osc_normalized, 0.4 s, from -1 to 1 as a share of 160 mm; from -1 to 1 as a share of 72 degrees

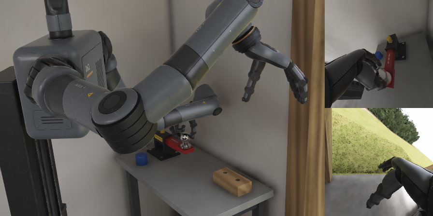R 584 -162 1412, 0 0 -100, 100 0 0, 96, tips 17 -13 122, 29 106 123, 6 107 125, -18 107 121. L 338 543 1016, 1 2 -100, 96 -29 0, 48, tips 16 -14 124, 26 -78 125, 6 -79 125, -13 -40 65. Base. Camera 428 -1072 1713, -10 94 -33, 99 9 -7

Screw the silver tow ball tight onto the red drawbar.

[0.000, 0.000, 0.000, 0.000, 0.000, 0.000, -1.00, 0.000, 0.000, 0.000, 0.000, 0.000, 0.000, 0.000, 0.000, 0.000, 0.000, 0.000, 0.000, 0.003, -0.022, -0.012, -0.002, 0.000, 0.245, 0.04, 0.003, -0.006, -0.006, 0.000, 0.000, 0.000, 0.000, 0.000, 0.000, 0.000, 0.000, 0.000, 0.000, 0.000, 0.000]
